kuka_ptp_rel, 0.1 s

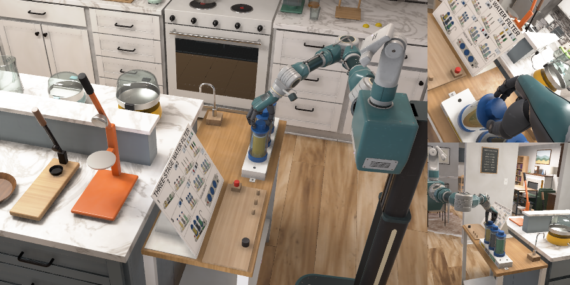R joints 117 85 -121 133 68 -54 36, 429 -235 1077, -1 -1 -100, 94 34 -1, 46, tips 15 16 124, 24 77 126, 6 77 126, -10 40 65, -21 39 59. Torso joints 791. Base. Camera 415 1377 2185, 10 -79 -60, -99 -14 2

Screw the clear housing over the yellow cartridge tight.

PTP_REL {A1 -0.60, A2 -0.17, A3 0.67, A4 -2.77, A5 8.89, A6 0.85, A7 -14.46}
